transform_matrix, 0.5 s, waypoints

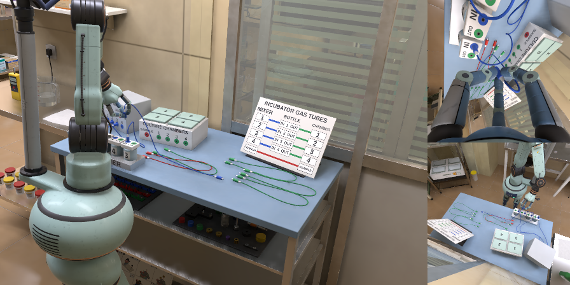R 368 173 222, 50 -18 -85, 86 -1 51, 8, tips 0 -11 144, 11 6 145, -11 6 145. Base. Camera -963 -968 897, 80 43 -42, 49 -87 5
matrix: 0.103 0.863 0.495 0.368 0.983 -0.014 -0.181 0.173 -0.149 0.506 -0.850 0.222; gripper: 0.008; thumb: 0.000 -0.011 0.144; index: 0.011 0.006 0.145; middle: -0.011 0.006 0.145
base: 0.000 0.000 0.000

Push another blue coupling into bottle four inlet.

matrix: 0.232 0.777 0.585 0.342 0.972 -0.161 -0.171 0.211 -0.039 0.608 -0.793 0.178; gripper: 0.010; thumb: 0.000 -0.005 0.141; index: -0.017 -0.001 0.126; middle: 0.017 -0.003 0.126
